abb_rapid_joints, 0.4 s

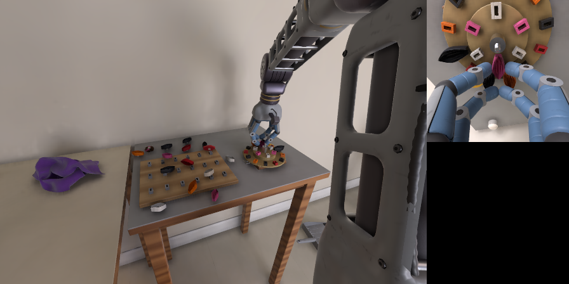R joints 22 14 101 1 56 -97, 810 -195 52, 14 -4 -99, 26 97 0, 15, tips 19 -14 146, 18 17 146, -18 8 144, -18 -6 144. Torso joints 125. Base. Head -19 28. Camera 327 160 344, 83 -29 -47, -33 -94 0
MoveAbsJ [21.7,14.0,101.5,1.0,55.9,-97.2], vmax, fine, tool0;
g_MoveTo 15.0;
Set_thumb [18.5,-14.0,146.5];
Set_index [18.4,16.9,146.2];
Set_middle [-18.4,8.2,144.1];
Set_ring [-18.4,-6.0,144.1];
Set_torso [124.9];
Set_base [0.0,0.0,0.0];
Set_head [-19.1,28.0];

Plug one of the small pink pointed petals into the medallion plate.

MoveAbsJ [21.7,13.8,101.1,1.0,56.5,-97.1], vmax, fine, tool0;
g_MoveTo 23.0;
Set_thumb [18.5,-17.8,146.2];
Set_index [18.4,20.6,145.9];
Set_middle [-18.4,11.3,144.1];
Set_ring [-18.4,-9.0,144.1];
